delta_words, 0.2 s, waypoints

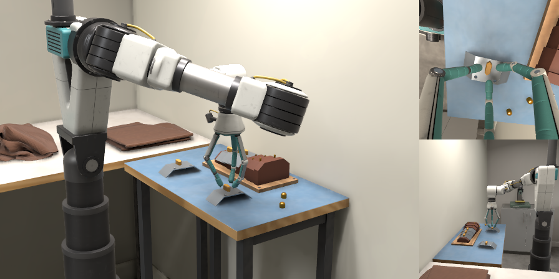R 50 588 1570, -1 100 0, 98 1 20, 31, tips 0 -22 200, 19 11 199, -19 11 199. Camera 1486, 0 28 96, 100 1 0

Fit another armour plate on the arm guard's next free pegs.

R down 13 away 1 tipaway 0 open 1t500499500i500500500m500500500
